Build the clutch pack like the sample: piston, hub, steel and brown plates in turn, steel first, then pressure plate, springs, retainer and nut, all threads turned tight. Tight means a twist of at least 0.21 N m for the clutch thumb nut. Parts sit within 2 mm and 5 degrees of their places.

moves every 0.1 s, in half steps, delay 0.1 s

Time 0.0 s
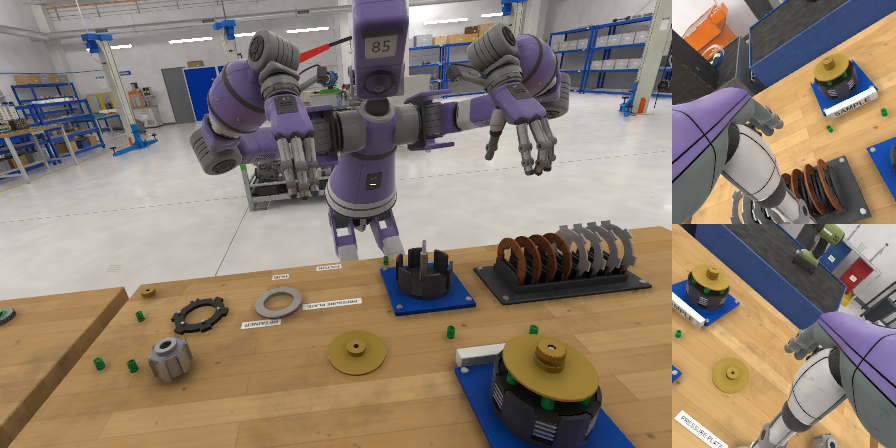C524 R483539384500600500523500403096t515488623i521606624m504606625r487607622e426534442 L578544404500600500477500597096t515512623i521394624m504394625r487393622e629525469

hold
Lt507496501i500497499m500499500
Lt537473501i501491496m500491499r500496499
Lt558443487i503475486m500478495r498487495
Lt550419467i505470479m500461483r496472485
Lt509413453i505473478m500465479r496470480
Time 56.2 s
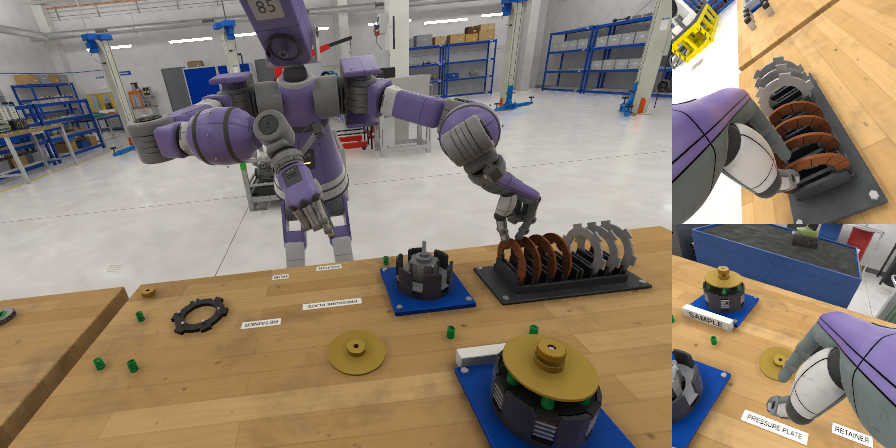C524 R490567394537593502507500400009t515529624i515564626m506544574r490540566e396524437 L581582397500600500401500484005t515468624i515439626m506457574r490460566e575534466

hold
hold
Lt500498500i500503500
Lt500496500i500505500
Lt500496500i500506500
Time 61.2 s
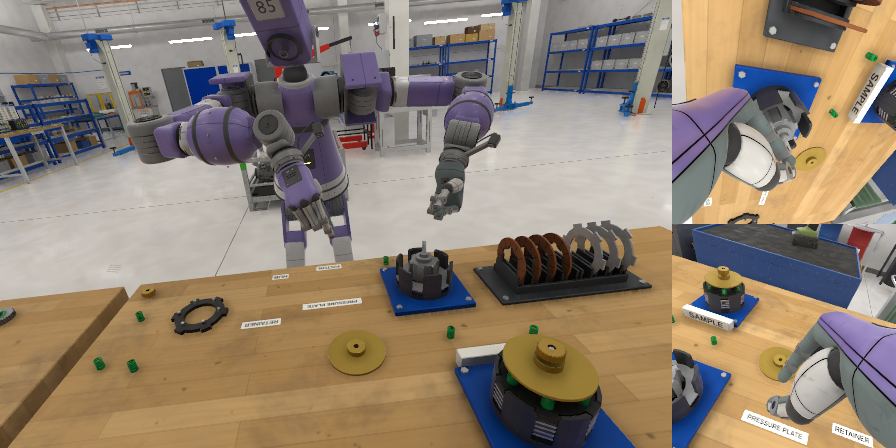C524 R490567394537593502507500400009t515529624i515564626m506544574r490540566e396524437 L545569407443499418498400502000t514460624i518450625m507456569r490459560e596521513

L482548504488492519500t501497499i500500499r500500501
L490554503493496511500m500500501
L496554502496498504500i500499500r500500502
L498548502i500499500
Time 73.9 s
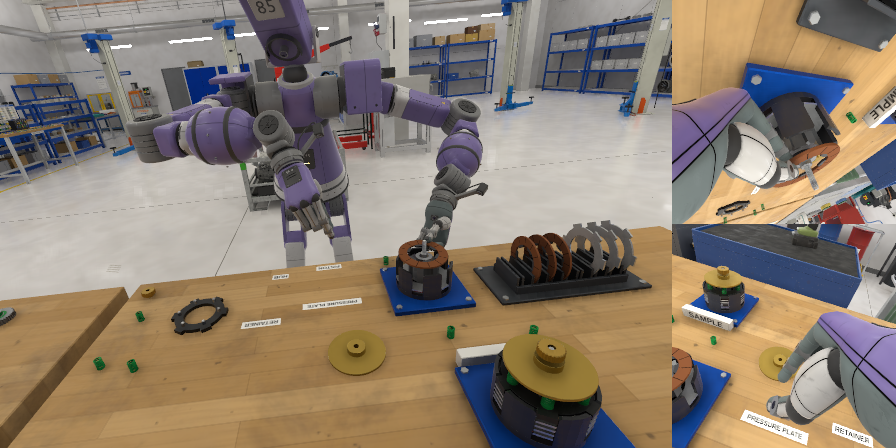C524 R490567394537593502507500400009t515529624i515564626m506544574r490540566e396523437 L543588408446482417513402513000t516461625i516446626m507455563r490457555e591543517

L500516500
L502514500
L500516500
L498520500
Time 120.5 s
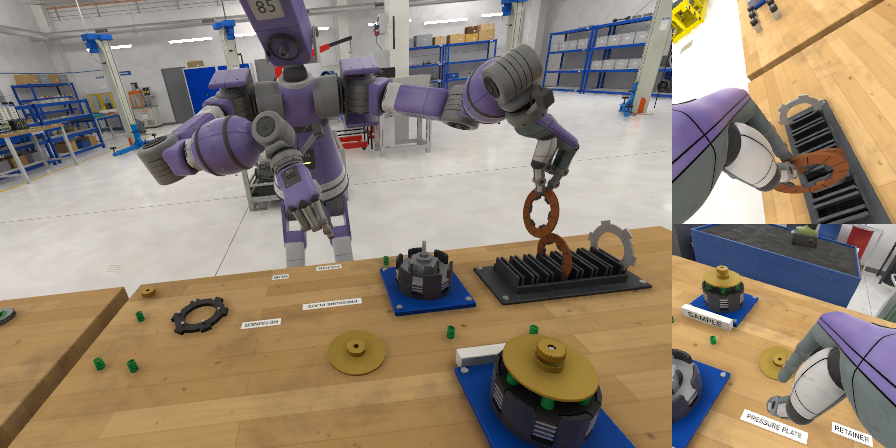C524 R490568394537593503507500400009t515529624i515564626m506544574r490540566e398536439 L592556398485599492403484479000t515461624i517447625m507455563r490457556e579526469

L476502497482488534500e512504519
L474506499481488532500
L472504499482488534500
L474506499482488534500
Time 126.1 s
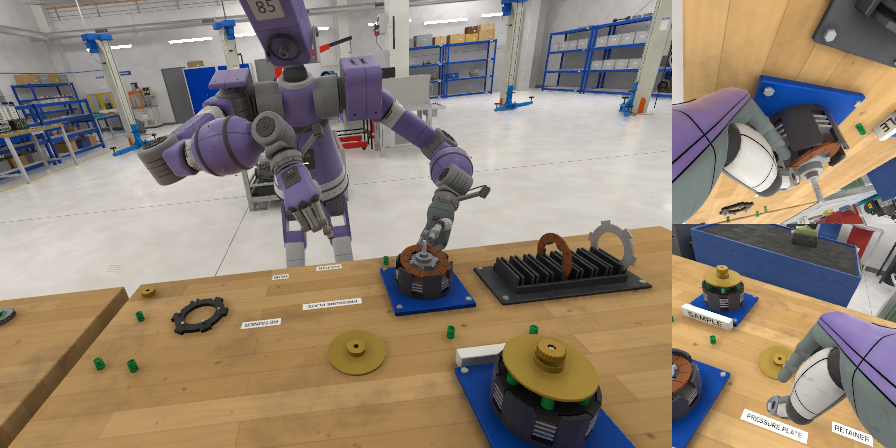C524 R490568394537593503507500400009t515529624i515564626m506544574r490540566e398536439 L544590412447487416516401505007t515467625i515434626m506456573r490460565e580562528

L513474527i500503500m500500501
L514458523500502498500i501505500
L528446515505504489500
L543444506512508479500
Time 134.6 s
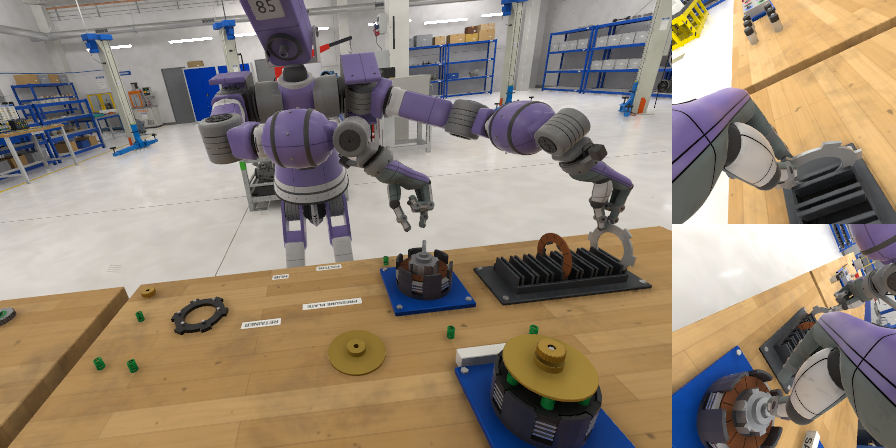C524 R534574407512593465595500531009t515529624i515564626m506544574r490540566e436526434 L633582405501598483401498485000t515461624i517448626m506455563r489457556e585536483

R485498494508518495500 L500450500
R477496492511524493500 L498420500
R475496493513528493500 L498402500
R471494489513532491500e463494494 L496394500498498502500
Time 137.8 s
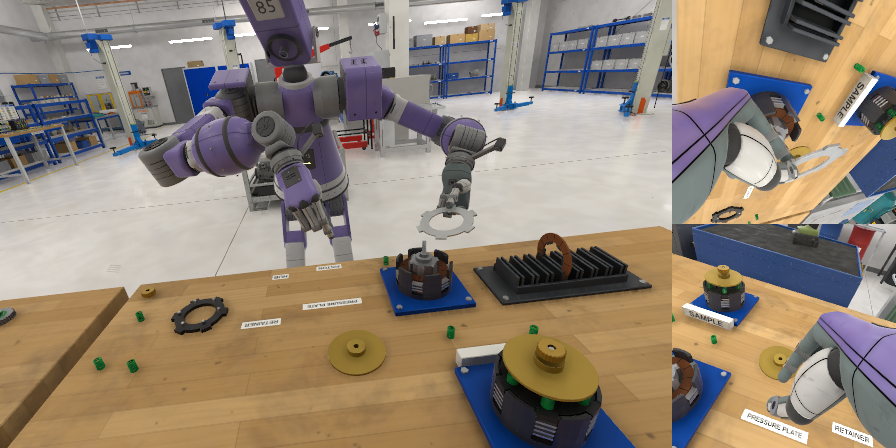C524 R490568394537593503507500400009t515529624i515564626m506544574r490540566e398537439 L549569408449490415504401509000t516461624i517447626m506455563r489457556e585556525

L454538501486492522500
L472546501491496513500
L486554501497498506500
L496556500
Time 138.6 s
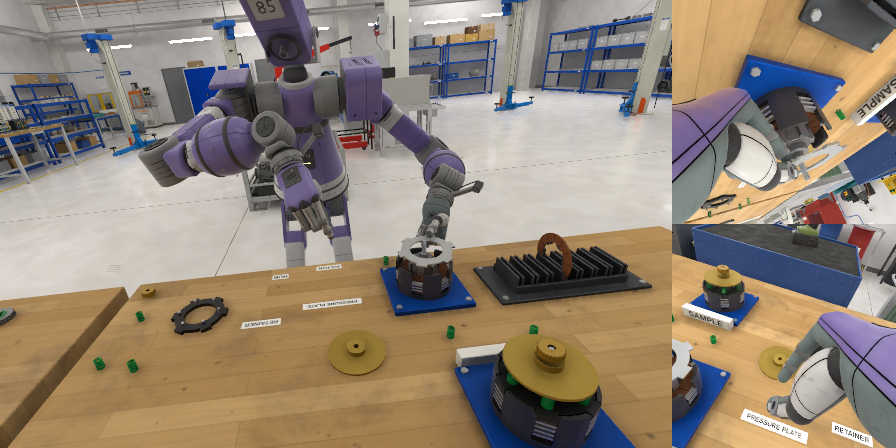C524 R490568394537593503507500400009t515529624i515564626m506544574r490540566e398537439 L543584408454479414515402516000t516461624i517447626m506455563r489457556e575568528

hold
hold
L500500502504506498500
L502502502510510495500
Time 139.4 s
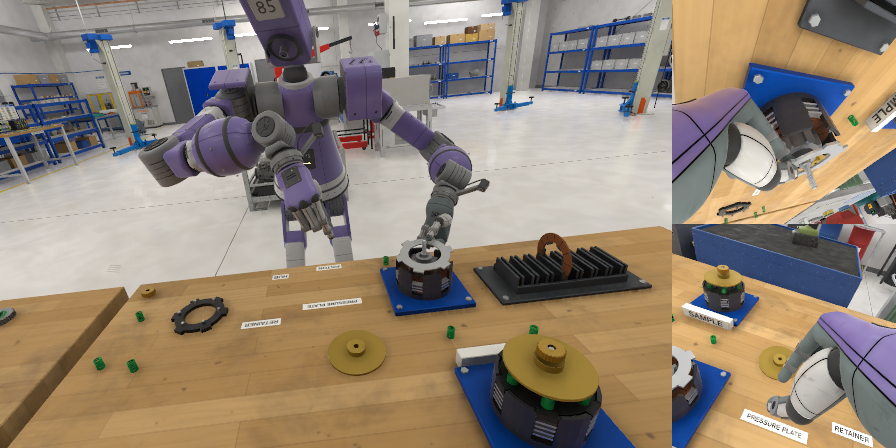C524 R490568394537593503507500400009t515529624i515564626m506544574r490540566e398537439 L543586408446489417511401506000t516461624i517447626m506455563r489457556e579564524

L500520502500502500500
L502518500t502492498i501509497
Lt500497499i500503499
L500500500t500501500i500499500
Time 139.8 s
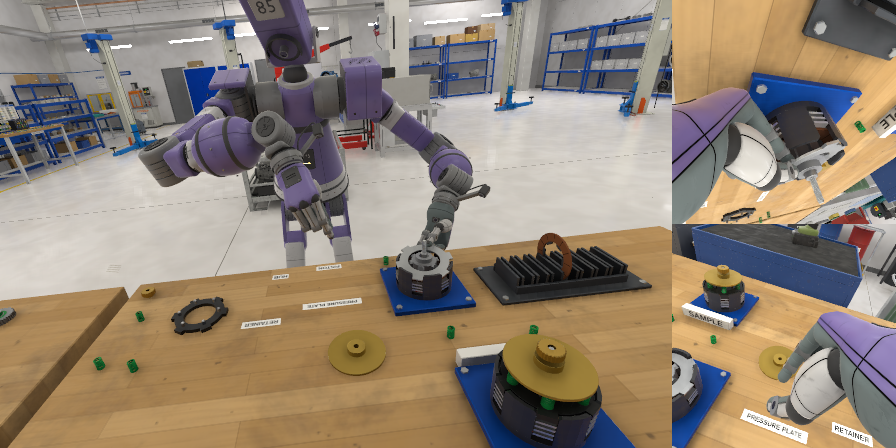C524 R490568394537593503507500400009t515529624i515564626m506544574r490540566e398537439 L543590409445489417511401506000t516462625i517447626m506455563r489457556e578565524

L500494500i500498500
Lt500501500i500498500
Lt500502500i500498500
L498498500t500505500i500494500m500500502r500501502
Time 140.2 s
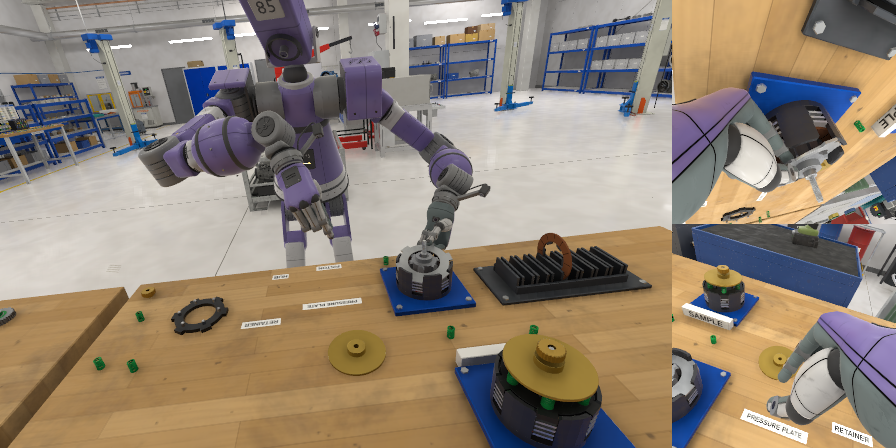C524 R490568394537593503507500400009t515529624i515564626m506544574r490540566e398537439 L543589409445489417511401506000t516464625i517444626m506455563r489457556e578565524

Li499493499m500499504r500501505
Lt500502499i499494498m500500505r501501505
Lm500501505r501501506
Li499496500m500500504r500501505
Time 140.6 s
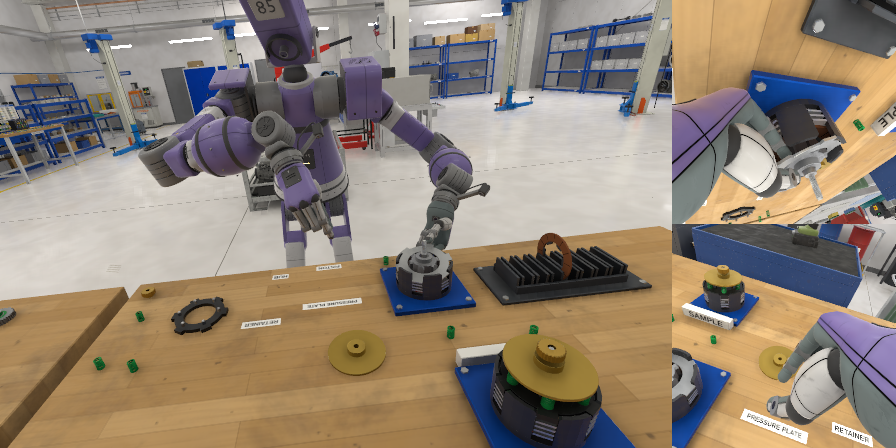C524 R490568394537593503507500400009t515529624i515564626m506544574r490540566e398537439 L543589409445489417511401506005t516467624i516440624m506455568r490459562e578565524

Li498496501m500500502r500501504
Lm500500502
Lm500500502
L500502504m500500502e504492504
L506502515i498496501m500500502
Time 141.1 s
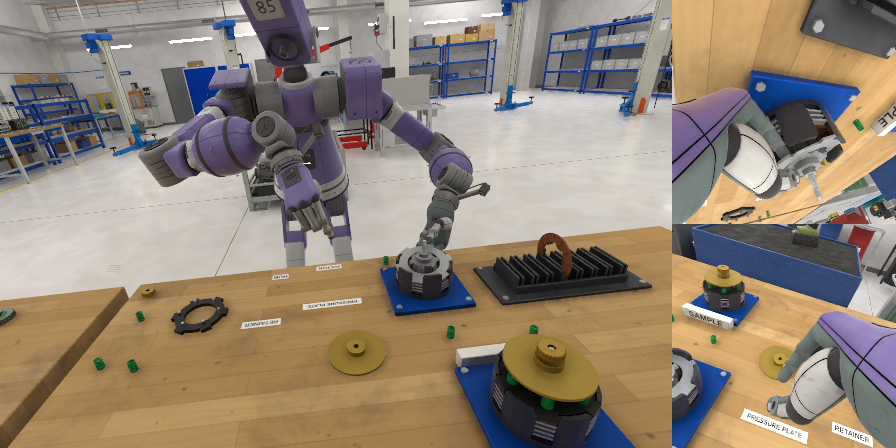C524 R490568394537593503507500400009t515529624i515564626m506544574r490540566e398537439 L543589409445489417511401506005t516467624i516439624m506455572r490460566e578564525

L511502527t499500501
L513498531i499499501m500501501
L515486529m500501501
L515470525i499503500
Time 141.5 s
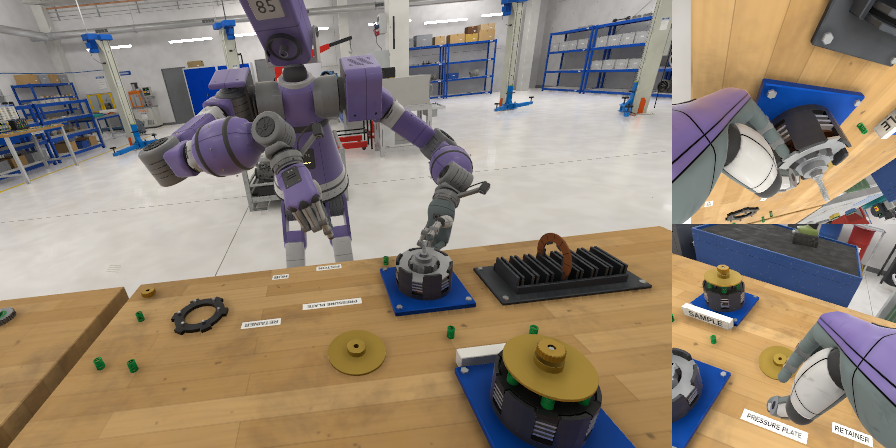C524 R490568394537593503507500400009t515529624i515564626m506544574r490540566e398537439 L545589414445489417511401506007t515467625i515435626m506456574r490460566e580561530

L516454520502502498500i500503500
L526446513509506487500i500503500
L539448504514510476500i500502499
L546460493519514470500
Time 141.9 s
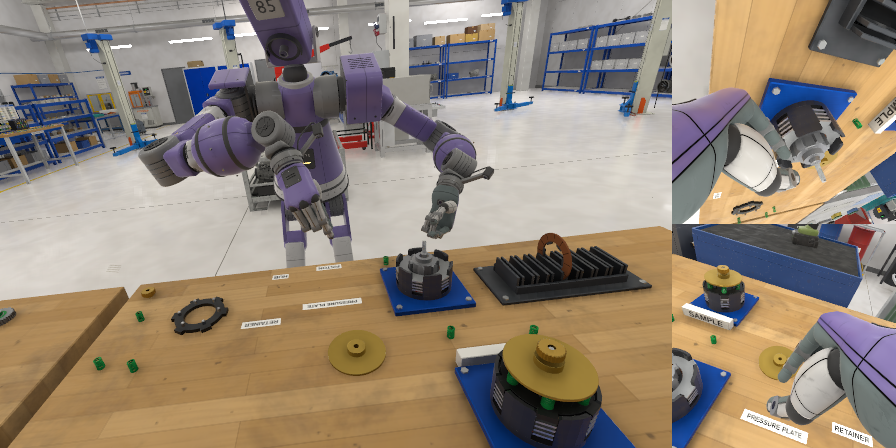C524 R490568394537593503507500400009t515529624i515564626m506544574r490540566e398537439 L549579418442495418505400502005t515467625i515438626m506456574r490460566e586551531

L545478485519514470500
L544484483519514470500
L540488484519514470500
L540486484519514468500
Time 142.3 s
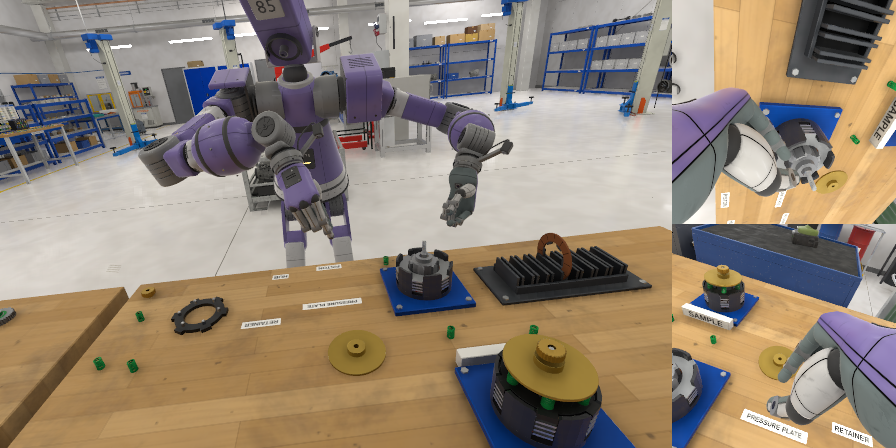C524 R490568394537593503507500400009t515529624i515564626m506544574r490540566e398537439 L558575415436519426483402489004t515467625i515439625m506456574r490460566e593536521

L542486483519514468500e513454450
L545486485521514468500e501498452
L540488484521514470500
L540486482519514468500
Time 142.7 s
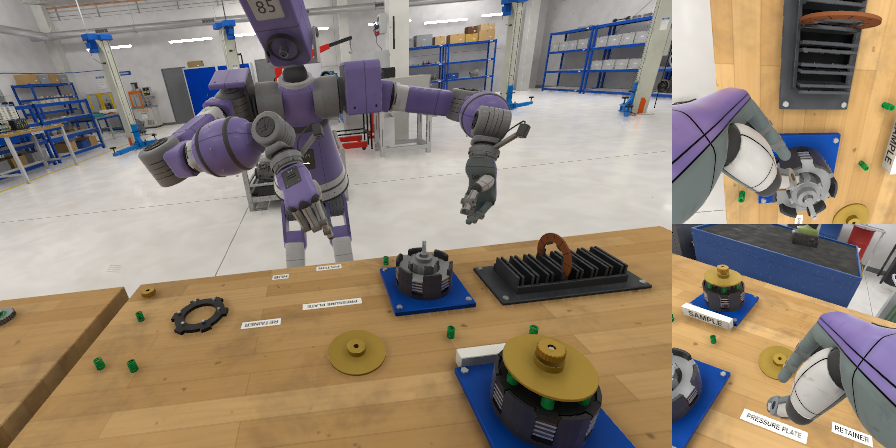C524 R490568394537593503507500400009t515529624i515564626m506544574r490540566e398537439 L567574412436543436460411479004t515467625i515439625m506456574r490460566e594532511

L540486480519514468500
L538486480519514468500
L538486480519514468500
L538488482519514468500
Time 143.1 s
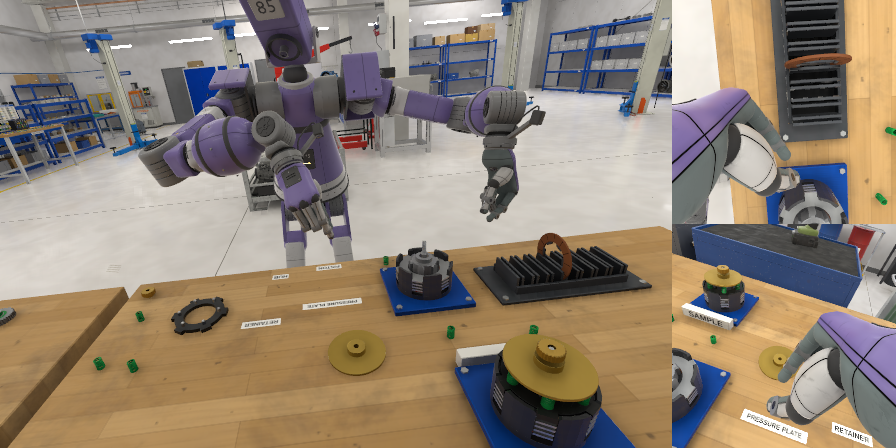C524 R490568394537593503507500400009t515529624i515564626m506544574r490540566e398537439 L576572409443565450439426473004t515467625i515439625m506456574r490460566e591537498

L538488482519514468500
L538488482521514468500
L538488480519514468500
L538488480519514468500
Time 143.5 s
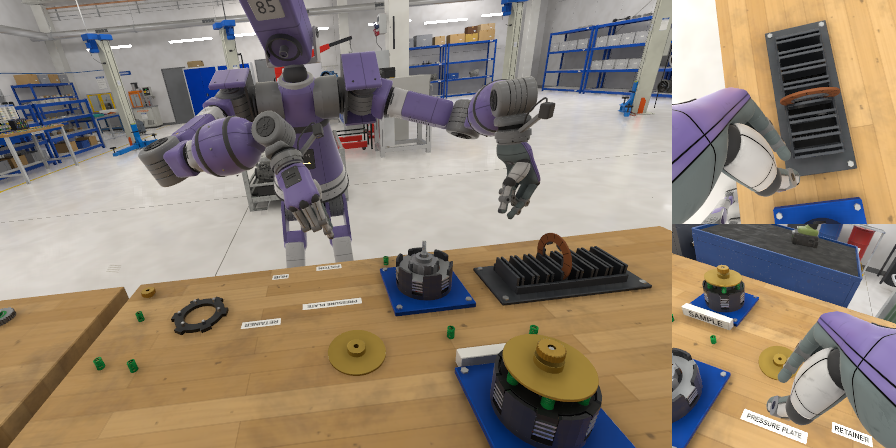C524 R490568394537593503507500400009t515529624i515564626m506544574r490540566e398537439 L584570406455583466421445472004t515467625i515439625m506456574r490460566e587537487

L538490482519514468500
L536490482519514468500
L536492482519514468500
L538492482518514466500
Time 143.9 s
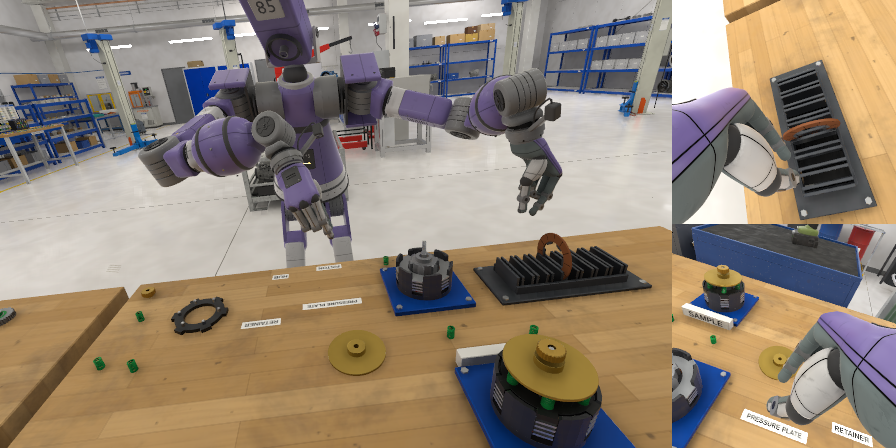C524 R490568394537593503507500400009t515529624i515564626m506544574r490540566e398537439 L593568403473594481408468475004t515467625i515439625m506456574r490460566e583534477

L536496482519514468500
L536508482519514468500
L533524484517512472500
L521538492510508481500
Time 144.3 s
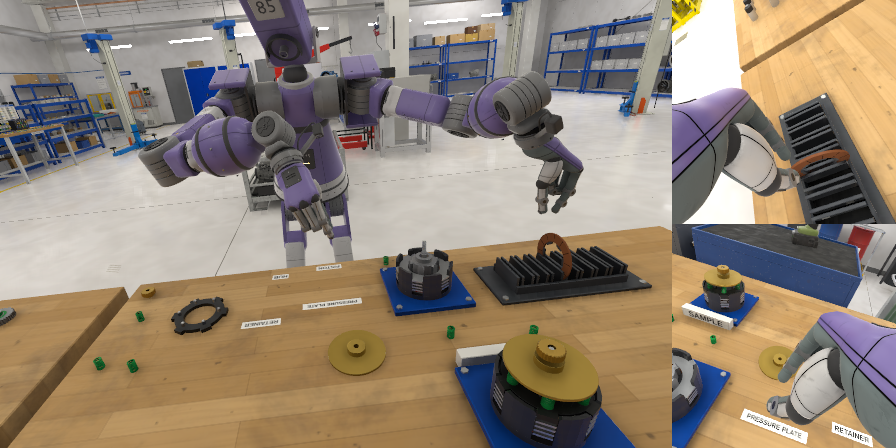C524 R490568394537593503507500400009t515529624i515564626m506544574r490540566e398537439 L601569400494600496402493482004t515467625i515439625m506456574r490460566e579533471

L510542495505504489500
L504530500
hold
hold
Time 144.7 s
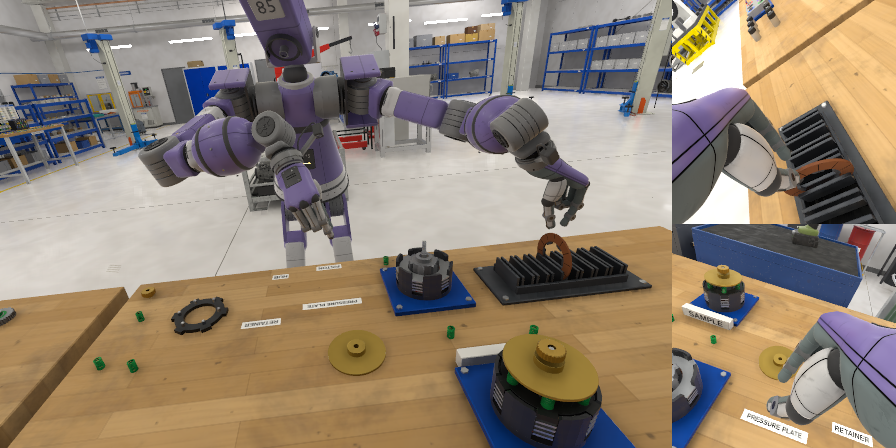C524 R490568394537593503507500400009t515529624i515564626m506544574r490540566e398537439 L604576399500600500401500484005t515467625i515439625m506456574r490460566e578535470

L498502500
L500514500
L500528500
L500536500
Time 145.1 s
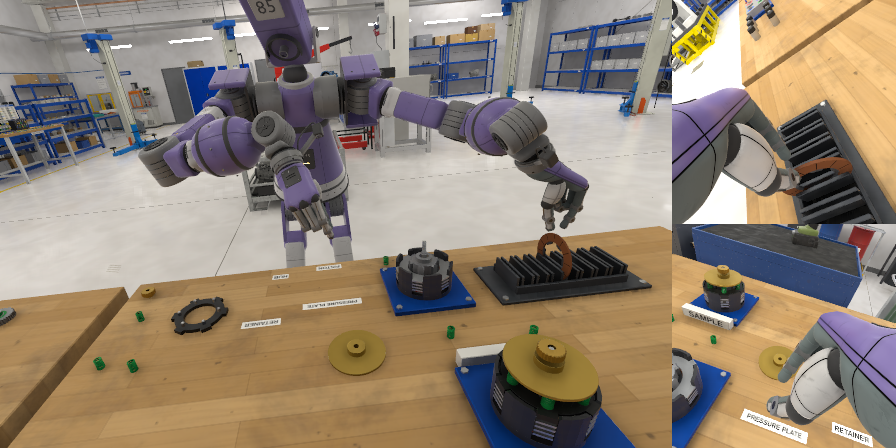C524 R490568394537593503507500400009t515529624i515564626m506544574r490540566e398537439 L604578399500600500401500484005t515467625i515439625m506456574r490460566e578536471

L500532500
L500520500
hold
hold
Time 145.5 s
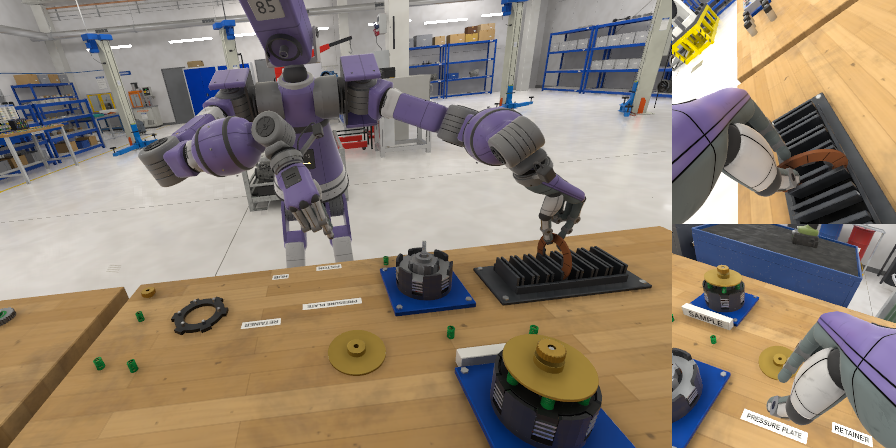C524 R490568394537593503507500400009t515529624i515564626m506544574r490540566e398537439 L604583399500600500401500484005t515467625i515439625m506456574r490460566e577538471

Lt500496499i500502500
Lt500494499i500504500
Lt500494500
Li500504500
Lt500496500i500504500
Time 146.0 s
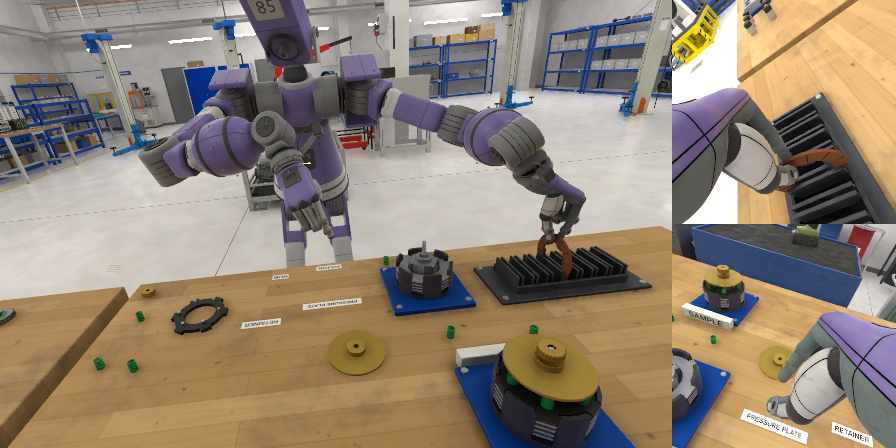C524 R490568394537593503507500400009t515529624i515564626m506544574r490540566e398537439 L604583399500600500401500484000t515462624i516443625m506456574r490460566e577538471

Lt500495500i500504500
Lt500497499i500502499
Lt501494498i501506498m500500499r500500499
Lt501490496i502510496m500500497r500500497
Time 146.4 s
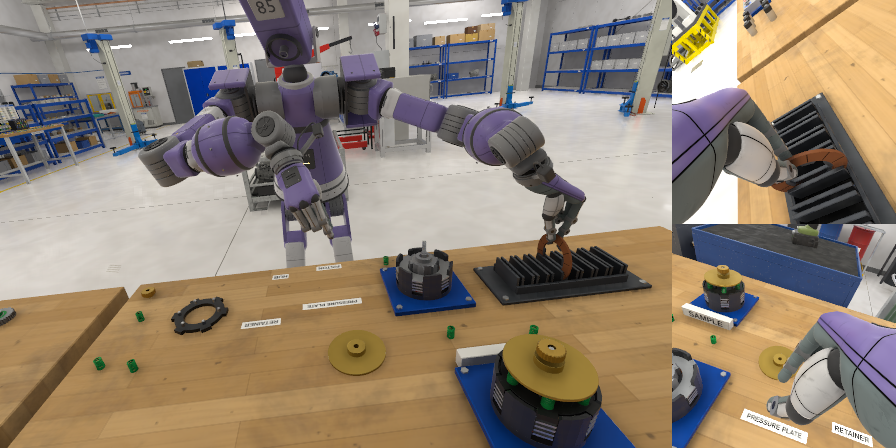C524 R490568394537593503507500400009t515529624i515564626m506544574r490540566e398537439 L604583399500600500401500484000t515460625i516444626m506456574r490460565e577538471

hold
Lt501490496i502510496m500500497r500500497
Lm500500497r500500497
Lt501490497m500500497
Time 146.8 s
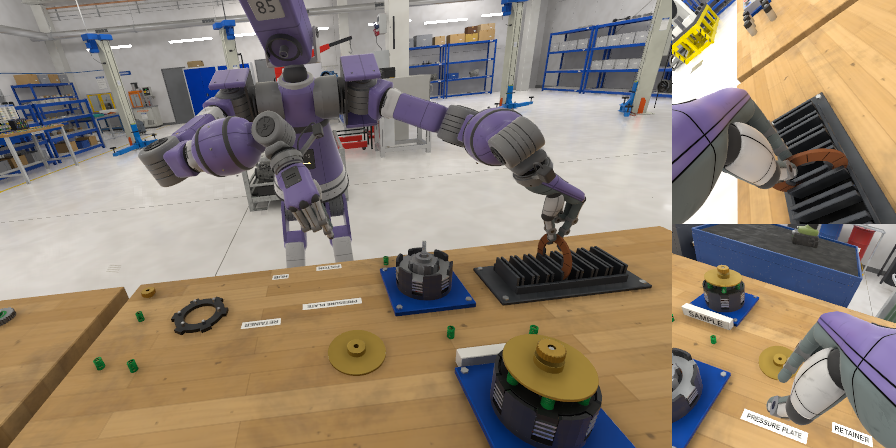C524 R490568394537593503507500400009t515529624i515564626m506544574r490540566e398537439 L604583399500600500401500484000t515459624i517445625m506456570r490460561e577538471

Lm500500497r500500497
hold
L500494500m500500497r500499497
L500474500e506482499
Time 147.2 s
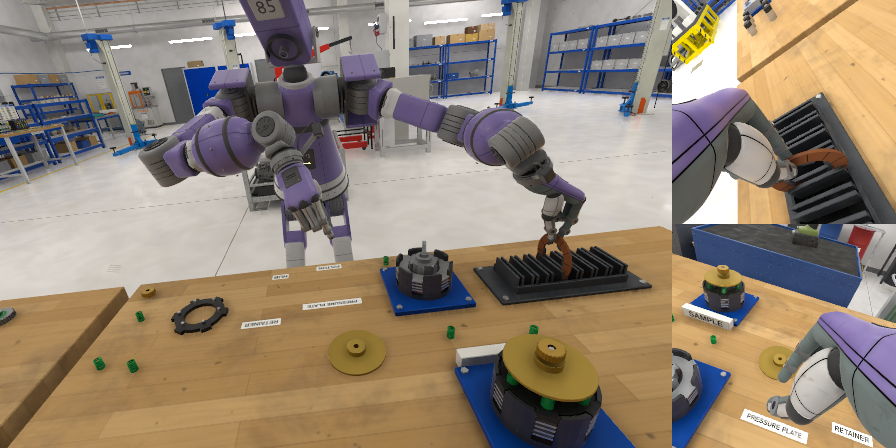C524 R490568394537593503507500400009t515529624i515564626m506544574r490540566e398537439 L604583399500600500401500484000t515459624i517445625m506456567r490459558e577538471

L502448500m500500497
L502420500m500500497r500499499
L498402500500500502500
L490400501495496509500
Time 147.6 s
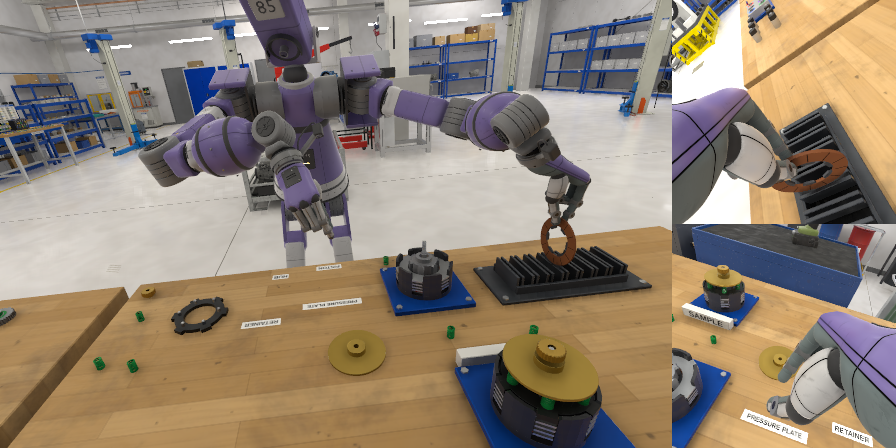C524 R490568394537593503507500400009t515529624i515564626m506544574r490540566e398537439 L604568399500600499401500484000t515459624i517445625m507456563r490458557e578531470

L482420504492492517500m500499499r500499499
L474452503487490526500
L468480503483488530500
L464498504483486532500
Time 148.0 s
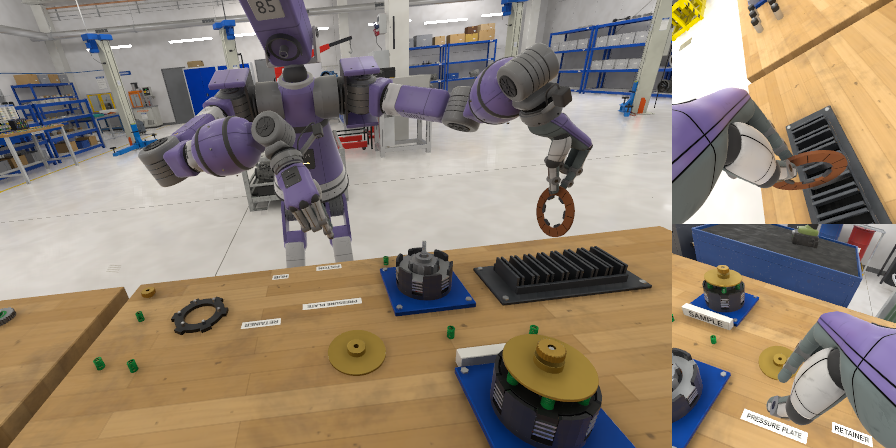C524 R490568394537593503507500400009t515529624i515564626m506544574r490540566e398537439 L598557399484598490404483479000t515459624i517445625m507455562r490457556e579528470

L464504504483484532500e512502521
L464506504483486534500e519494528
L464504506482486534500e524492534
L462506504482486534500e520502534
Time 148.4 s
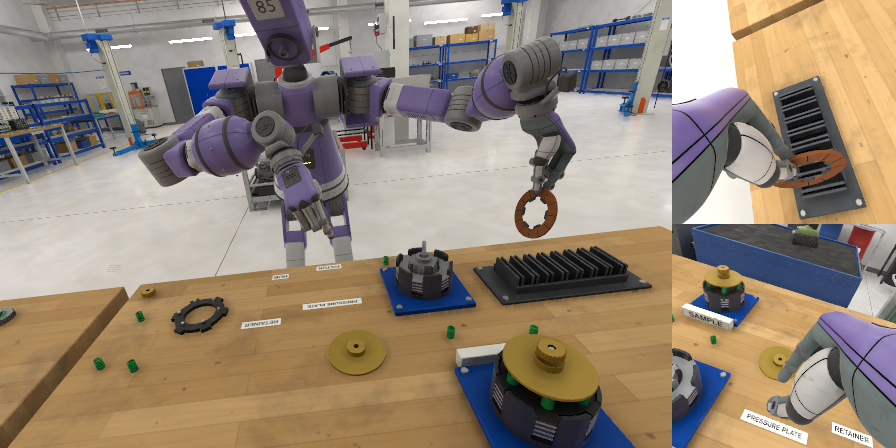C524 R490568394537593503507500400009t515529624i515564626m506544574r490540566e398537439 L590557399464590476413458472000t515459624i517445625m507455562r490457556e583528475

L462506504481486532500
L462508506481486532500
L462510506481486532500
L460508506482486534500t502490496
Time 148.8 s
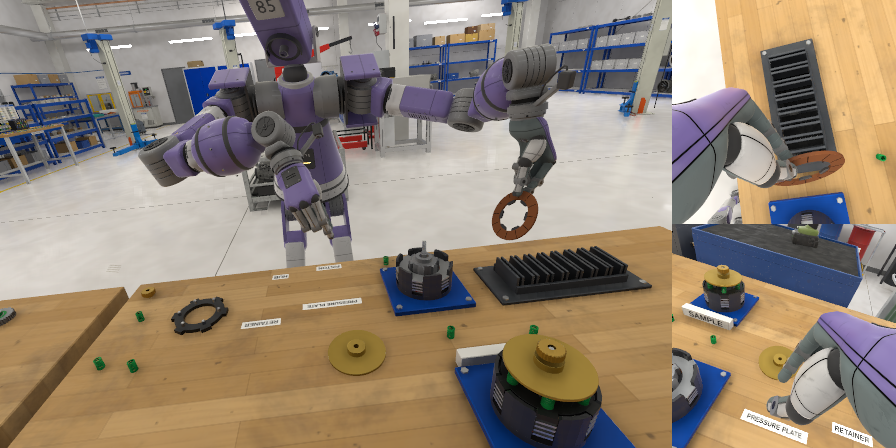C524 R490568394537593503507500400009t515529624i515564626m506544574r490540566e398537439 L581558400448576461428436471000t515459624i517445625m507455562r490457556e586531482

L461510508482486534500
L459512508481486532500
L459514510481486530500
L457514511481484532500
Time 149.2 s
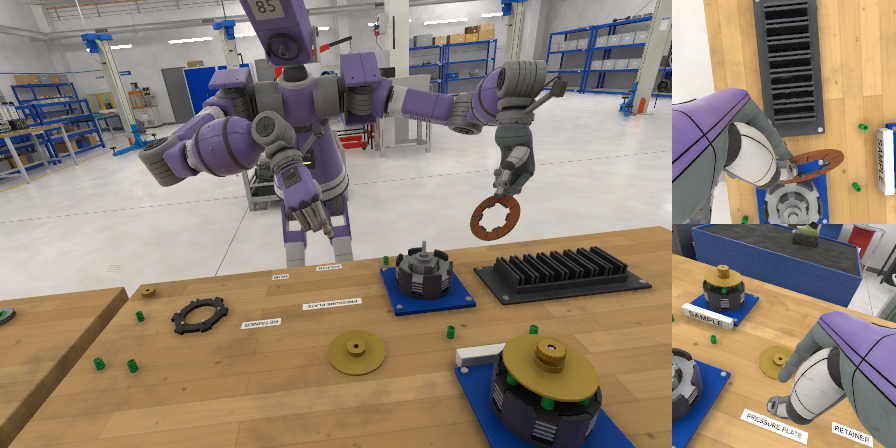C524 R490568394537593503507500400009t515529624i515564626m506544574r490540566e398537439 L572560401438557446448419474000t515459624i517445625m507455562r490457556e590535492

L457514511479484532500
L455518511479486530500e517490565
L455520513479486530500
L453520515479486530500
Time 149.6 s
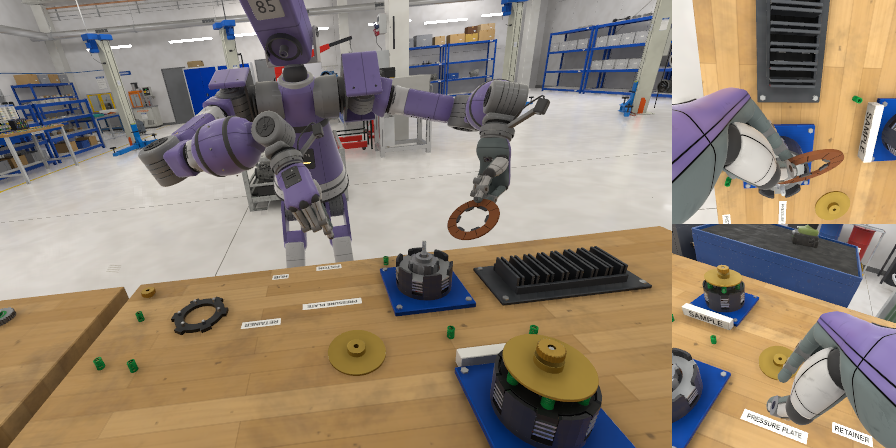C524 R490568394537593503507500400009t515529624i515564626m506544574r490540566e398537439 L563563403434534433470406482000t515460624i517445625m507455562r490457556e593533504

L453520515479484530500
L453520513479484530500
L451522513477486531500
L451522513477486531500
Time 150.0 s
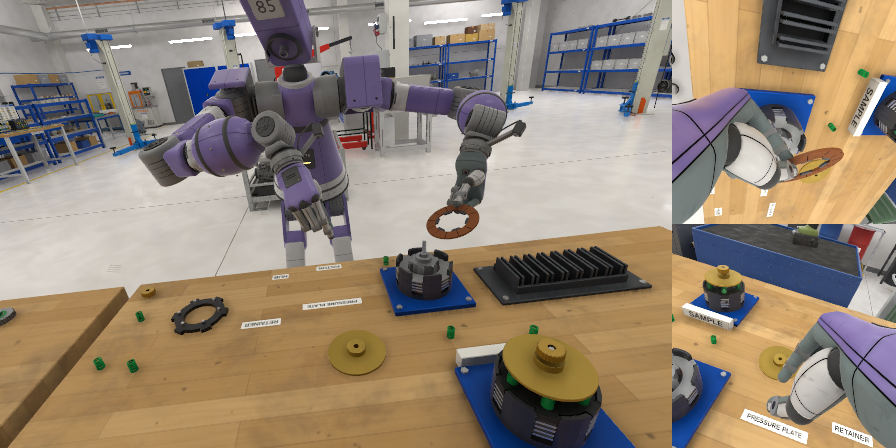C524 R490568394537593503507500400009t515529624i515564626m506544574r490540566e398537439 L553566405438510422492400494000t515460624i517445625m507455562r490457556e595527514

L451524513479484530500
L457530511481486526500
L461538510482488522500
L473548507488492515500
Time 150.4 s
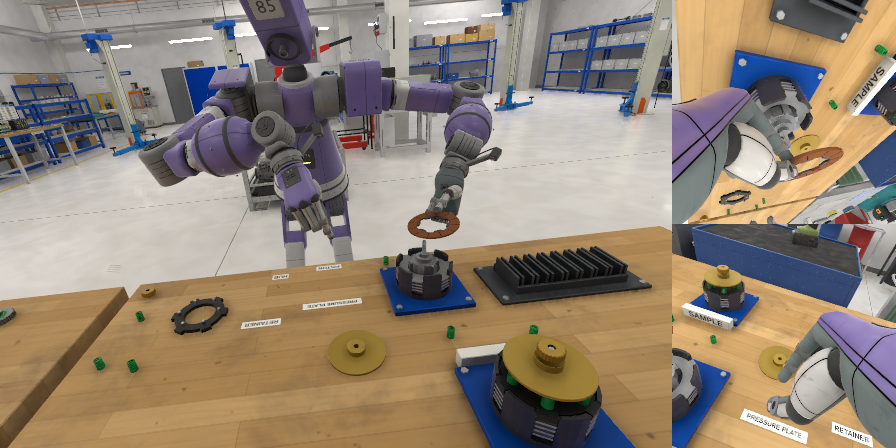C524 R490568394537593503507500400009t515529624i515564626m506544574r490540566e398537439 L545571408446488417511401507000t515460624i517445625m507455562r490457556e595529517

L484556504495496509500
L494556501498498504500
L496550500
L500530500
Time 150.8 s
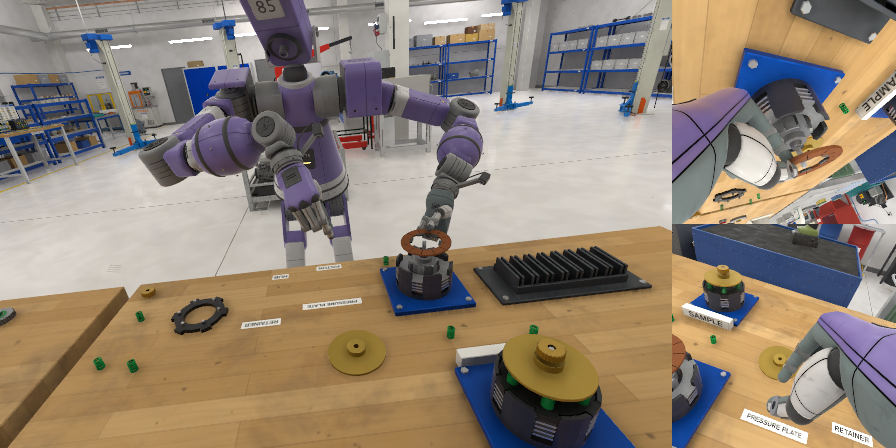C524 R490568394537593503507500400009t515529624i515564626m506544574r490540566e398537439 L543582408448483416516402510000t515460624i517445625m507455562r490457556e592542518

L500512500
hold
hold
hold
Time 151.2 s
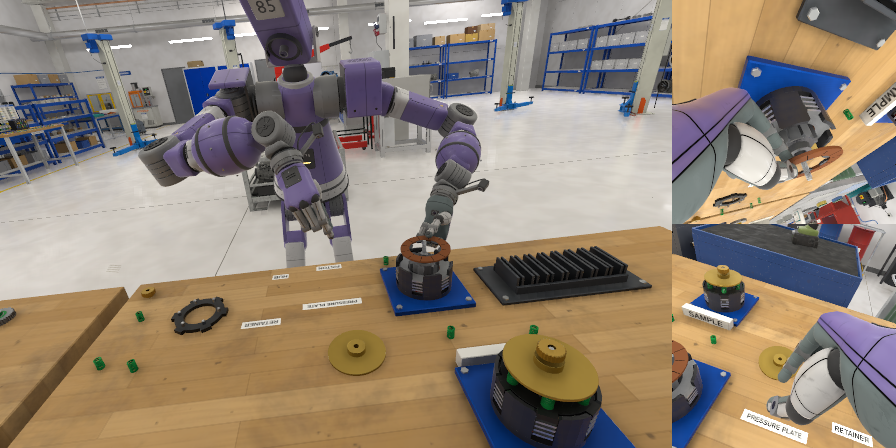C524 R490568394537593503507500400009t515529624i515564626m506544574r490540566e398537439 L543583408448483416516402510000t515460624i517445625m507455562r490457556e591543519

L498500500506502497500
L498504500514504497500
L500506498518504496500
L500510498516502496500t503489496i501509497
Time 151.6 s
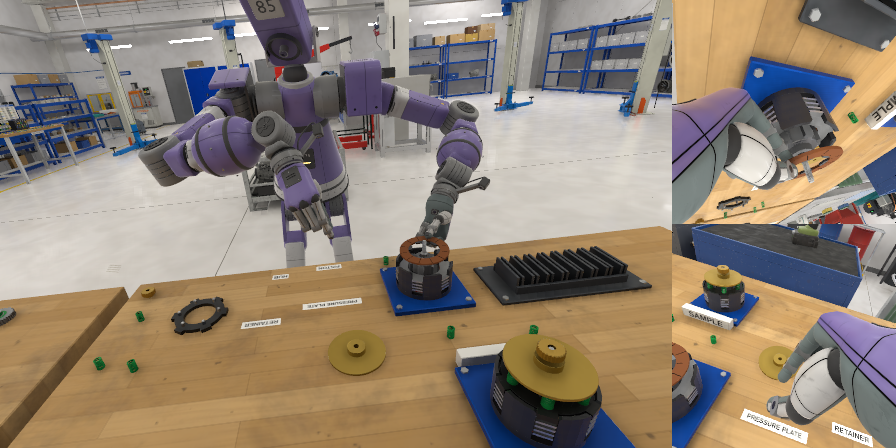C524 R490568394537593503507500400009t515529624i515564626m506544574r490540566e398537439 L542585408447491416514401502000t515460624i517445625m507455562r490457556e592541516

L500512500
L500516502504502500500
L500516502
L502512502500500500500t501491498i501507498
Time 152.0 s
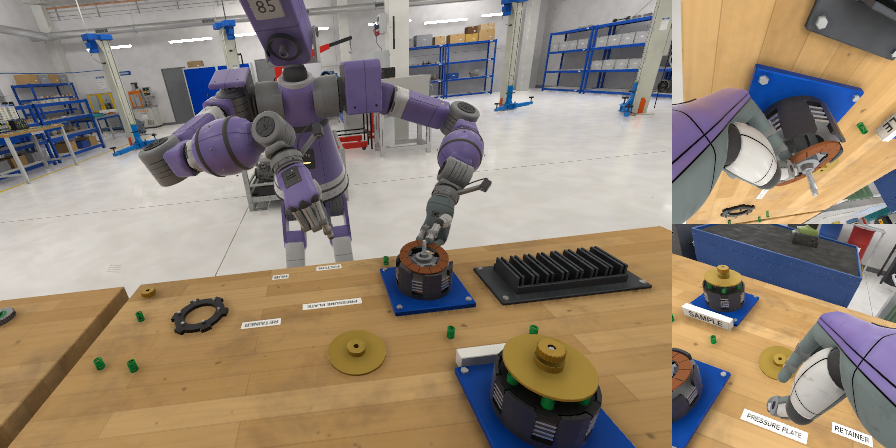C524 R490568394537593503507500400009t515529624i515564626m506544574r490540566e398537439 L542587408446495416513401498000t516460624i516445625m507455562r490457556e591542516

L500504502t500497499i500502499
L500496502t500501500i500499500
L500494500t500502500i500499500
L500496500t500502500i500499500
